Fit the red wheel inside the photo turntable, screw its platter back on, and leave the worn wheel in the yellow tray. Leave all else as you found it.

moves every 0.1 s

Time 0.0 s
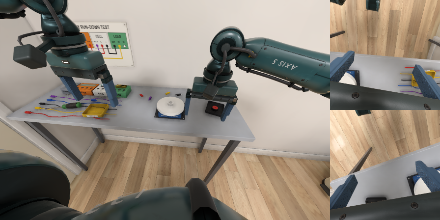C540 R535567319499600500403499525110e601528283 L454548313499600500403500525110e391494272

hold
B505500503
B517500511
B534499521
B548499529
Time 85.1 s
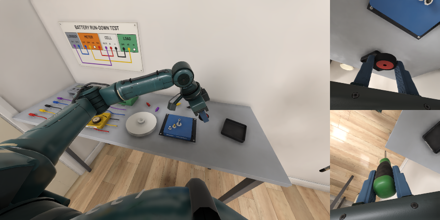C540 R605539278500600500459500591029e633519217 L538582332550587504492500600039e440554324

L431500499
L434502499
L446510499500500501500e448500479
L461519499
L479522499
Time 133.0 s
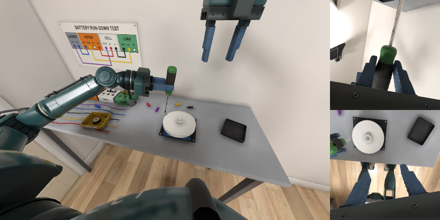C540 R539523325500600500600500507056e585487268 L506550340597522508492500600031e393561298

R556504463 L439504512498501518500
R557504463 L436504512499501519500e479474481
R553504466499500500500 L437504512499501519500
R548504469 L436505513499501519500
R537503476 L437506513499501519500
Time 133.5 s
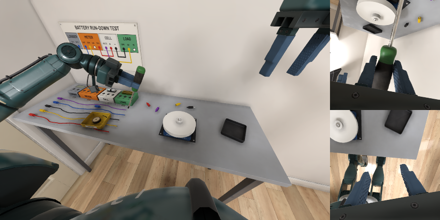C540 R567525307500600500600500507056e611492250 L474552346585552505494500600031e383550290

R526502483 L435508513499500519500
R515501491e508503488 L436510512498500519500
L435513513498501519500
R501500500 L436516513499501519500
L436519513499501519500
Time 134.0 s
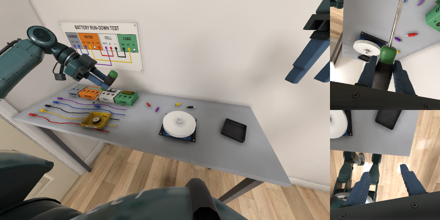C540 R574525302500600500600500507056e616494243 L441557353564577503496500600031e382546288

L437521512499501518500
L437523512499501518500
R500500500 L437523512500500519500
L437524512500500519500
L437524512499501519500e504497506
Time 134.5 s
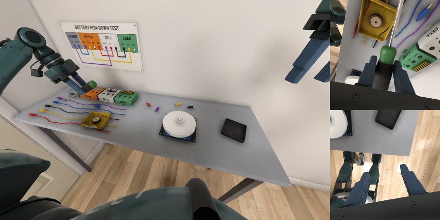C540 R574525302500600500600500507056e616494244 L408568359538593501497500600031e383546289

L437524512499501519500e505497508
L438523512500501519500e505497508
L437524512500501518500
L443527511500501517500
L452534509500501515500
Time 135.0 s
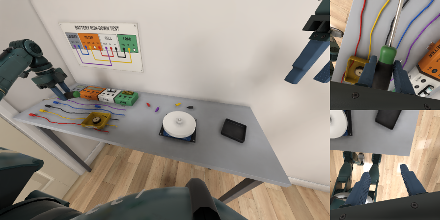C540 R574525302500600500600500507056e616494244 L377580364510600500499500600031e386545294

L467540507500500511500
L483544504500500506500
L493543502
L498537500
L500527500
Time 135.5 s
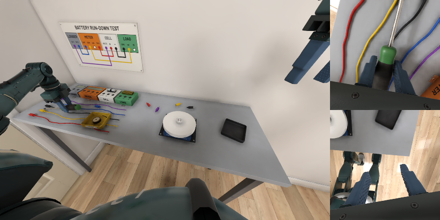C540 R574525302500600500600500507056e616494244 L368601366500600500499500600031e387551294

L500517500
L500509500
hold
hold
hold
L500500500
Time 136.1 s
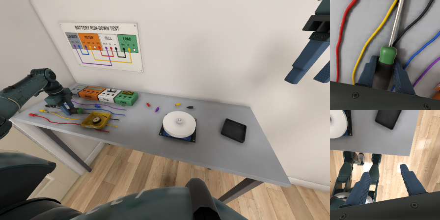C540 R574525302500600500600500507056e616494244 L368605366500600500499500600031e387552294

L500499500500500500527
L500498500
hold
hold
hold
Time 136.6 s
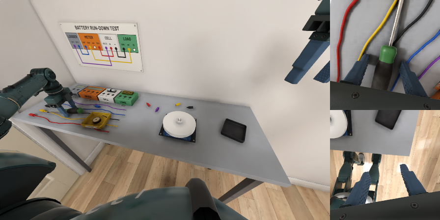C540 R574525302500600500600500507056e616494244 L368605366500600500499500600058e387552294

hold
L500499500
L500493500
L500485500
L500473500
L501463499500500500506
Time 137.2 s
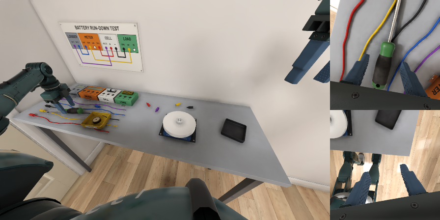C540 R574525302500600500600500507056e616494244 L368597366500600500499500600058e387550294

L505456493
L510455486500500500512
L513460481
L514468479500500500503
L512479483
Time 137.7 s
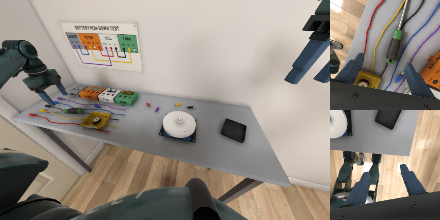C540 R574525302500600500600500507056e616494244 L373577358499600500499500600075e382545288

L508487489
L504494494
hold
L500500500
hold
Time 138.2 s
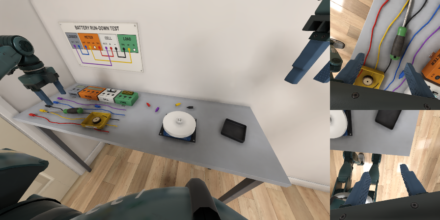C540 R574525302500600500600500507056e616494244 L375575356499600500499500600075e380544285

hold
hold
hold
hold
hold
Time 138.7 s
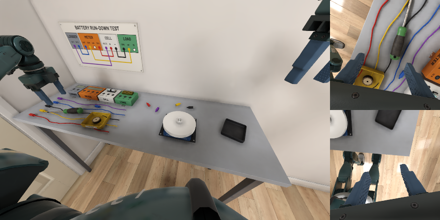C540 R574525302500600500600500507056e616494244 L375575356499600500499500600075e380544286

hold
hold
hold
hold
hold
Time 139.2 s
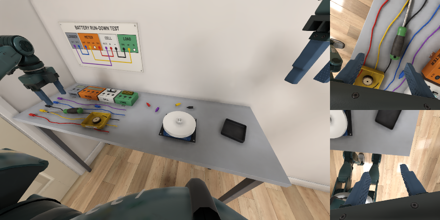C540 R574525302500600500600500507056e616494244 L375575356499600500499500600075e380544286

done
